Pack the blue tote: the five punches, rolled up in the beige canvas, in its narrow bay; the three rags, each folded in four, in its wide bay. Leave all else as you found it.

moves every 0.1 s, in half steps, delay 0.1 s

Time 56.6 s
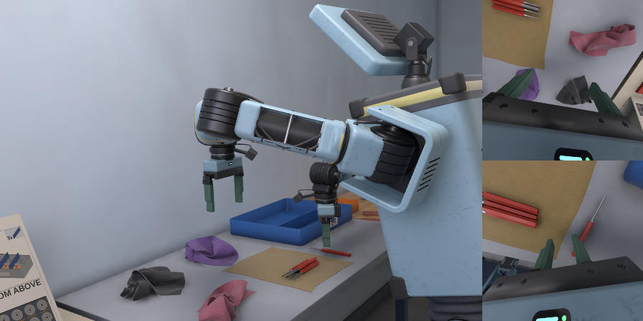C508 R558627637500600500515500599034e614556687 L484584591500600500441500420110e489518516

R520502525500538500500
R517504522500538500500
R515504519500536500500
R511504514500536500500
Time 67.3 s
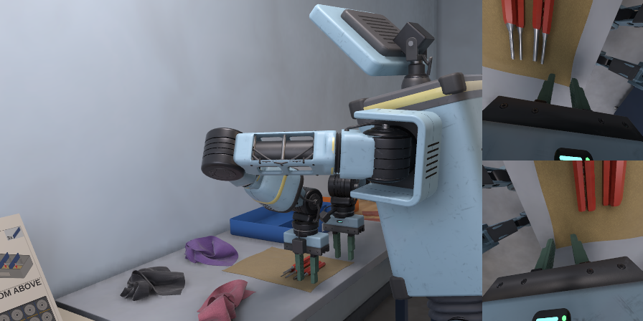C508 R569634622501600501420500560031e609559684 L535634579500600500580500440030e488541532

R498502501498500501500 L498504501
R497510502 L497510502
R497516502 L495516504
R495518504498498501500 L495518504
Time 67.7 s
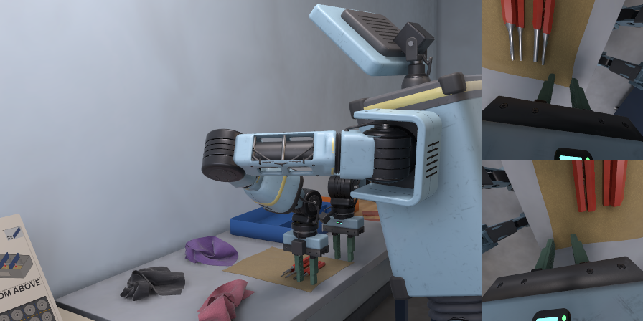C508 R568635623500600500420500560031e609559684 L535635579500600500580500440030e488542532

R497512502 L495514504
R498506501 Le501496504
hold
hold
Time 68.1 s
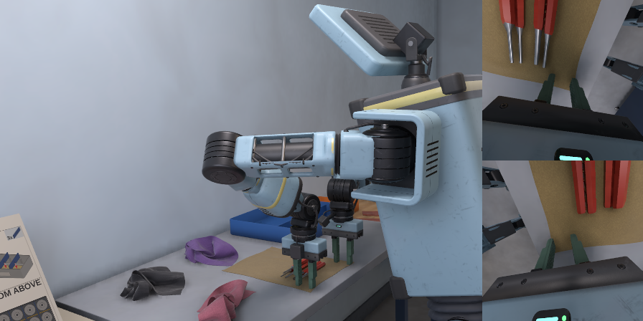C508 R568637623500600499420500560031e610561684 L534638580500600500580500440030e489543533

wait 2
R500502500 L500502500
hold
R500504500 L500504500
R500504500
